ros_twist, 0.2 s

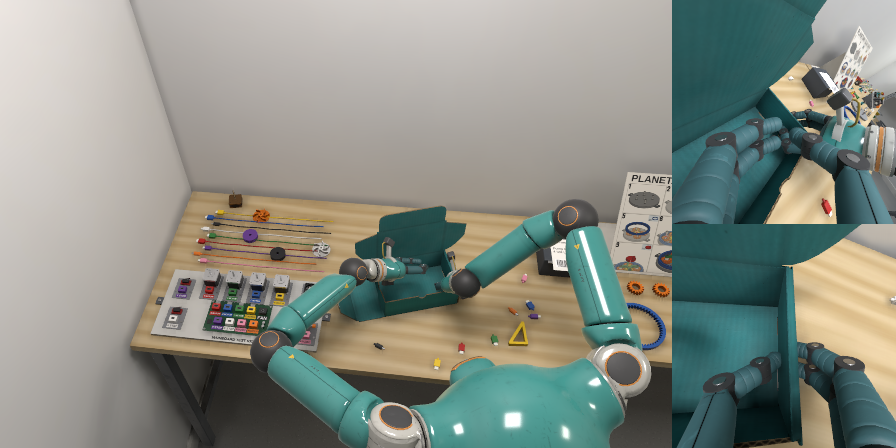R 520 -117 38, 56 -18 -81, -5 -98 18, 3, tips 0 -9 142, 12 12 144, -12 10 144. L 533 -18 130, 19 -86 -48, -72 -45 52, 7, tips 0 14 143, 12 -10 145, -12 -10 145. Base. Camera -320 407 1406, 63 -15 -76, -26 -96 -3

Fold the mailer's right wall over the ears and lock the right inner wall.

right_twist: {linear: {x: 0.000, y: 0.000, z: 0.000}, angular: {x: 0.00, y: 0.00, z: 0.00}}
right_gripper: {position: 0.000}
right_thumb: {thumb_x: 0.000, thumb_y: 0.000, thumb_z: 0.000}
right_index: {index_x: 0.000, index_y: 0.000, index_z: 0.000}
right_middle: {middle_x: 0.000, middle_y: 0.000, middle_z: 0.000}
left_twist: {linear: {x: 0.019, y: -0.074, z: -0.027}, angular: {x: -0.17, y: 0.16, z: 0.11}}
left_gripper: {position: 0.008}
left_thumb: {thumb_x: 0.000, thumb_y: 0.034, thumb_z: 0.014}
left_index: {index_x: 0.000, index_y: -0.010, index_z: 0.007}
left_middle: {middle_x: 0.000, middle_y: -0.018, middle_z: 0.008}
cmd_vel: {linear: {x: 0.000, y: 0.000}, angular: {z: 0.00}}
